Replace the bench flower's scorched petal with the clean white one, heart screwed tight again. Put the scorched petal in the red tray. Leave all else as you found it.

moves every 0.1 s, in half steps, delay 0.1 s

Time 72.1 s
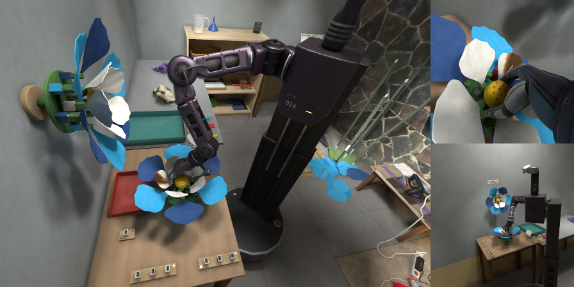C545 R482666363500600500401500490060t513503604i520576605m505576605r492534555l482533549e481569395

R503500501500548500500
R502500499500578500500
R502500499500602500500e516524466
R502498499500614500500e519506452
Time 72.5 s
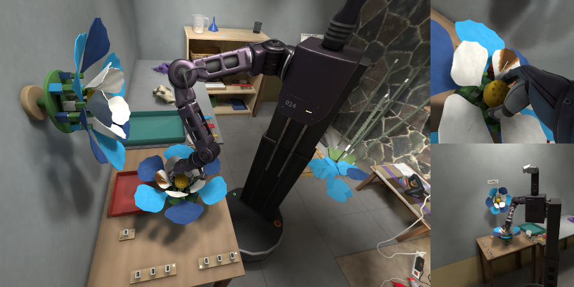C545 R482666363500600500402500520060t513503604i520576605m505576605r492534555l482533550e481572394

R502498499500616500500e522496445
R502498499500618500500e521494451
R502498499500618500500
R503498501500618500500e508516490
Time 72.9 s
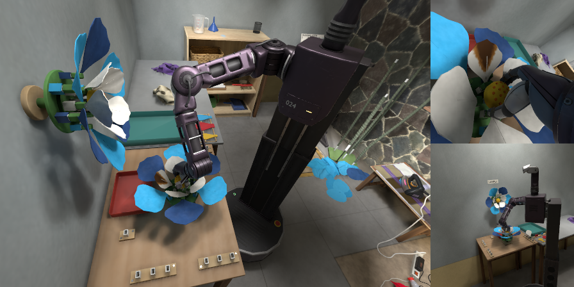C545 R482667362500600500454500589060t513503604i520576605m505576605r492534555l482533550e486573384

R502498503500618500500e505514497
R503500501500616500500
R504500500500616500500
R503500501499618498500
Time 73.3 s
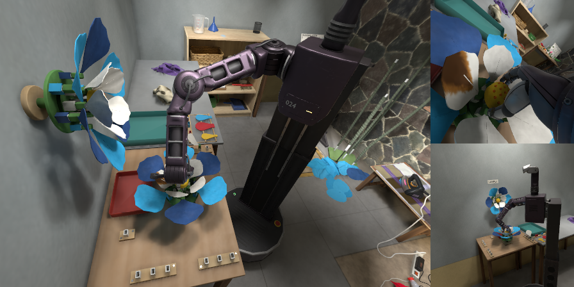C545 R481666362499600500523500597060t513503604i520576605m505576605r492534555l482533550e487576384

R501498502499616498500
R502498503500616500500
R502498503500614500500
R504498502498614501500
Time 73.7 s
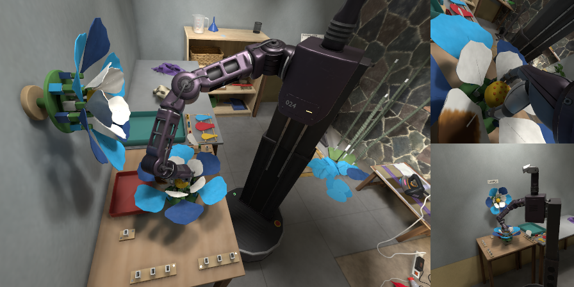C545 R481667362500600500587500550060t513503604i520576605m505576605r492534555l482533550e484580393

R504498502498616501500
R504498502498618501500
R504498502497618499500
R506498501497614499500
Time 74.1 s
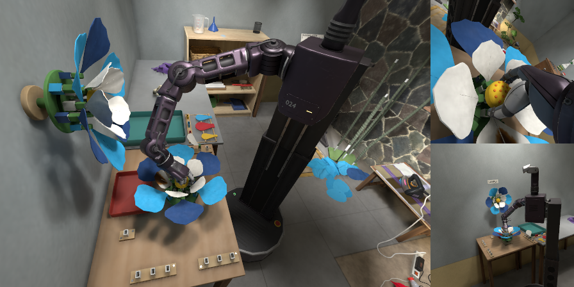C545 R481666363499600501596501472060t513503604i520576605m505576605r492534555l482533550e480578410

R506498501498614501500e494472573
R504498500500616500500
R506498498498618501500
R507498496497618499500e493458493
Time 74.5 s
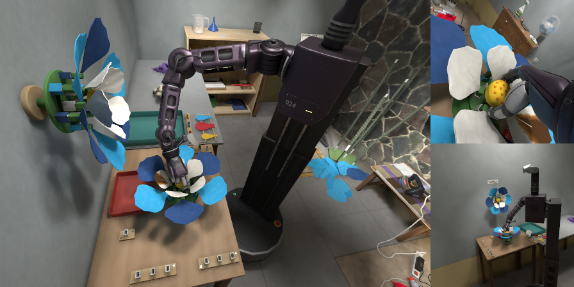C545 R481666363500600501547501412060t513503604i520576605m505576605r492534555l482533550e478573424

R505496497497618499500e496480491
R500500500500618500500e503516508
R502500503501616502500e509546513
R500502504503616501500
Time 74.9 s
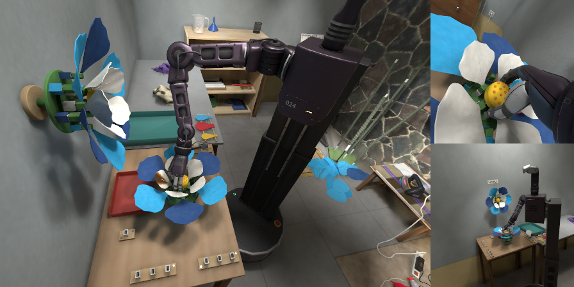C545 R482666362501600499467499405060t513503604i520576605m505576605r492534555l482533550e477569424

R501500502501618502500
R501500497501616502500e507540441
R502498496501612502500t500506500i500494500m501495500
R501498494501588502500i500490500e509526444
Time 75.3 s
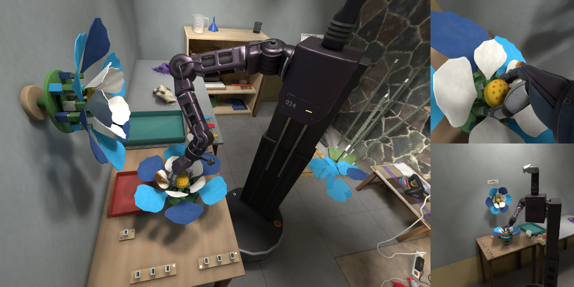C545 R482667363501600500409501458060t513503604i520576605m505576605r492534555l482533550e479579419

R502500496501558502500t500506500i500495500m500495500e505506449
R502500499499528503500t500505500i500501500m499500500
Rt500507500i499496500m500497500
Rt502522497i499488499m500489498r500500498l501500499
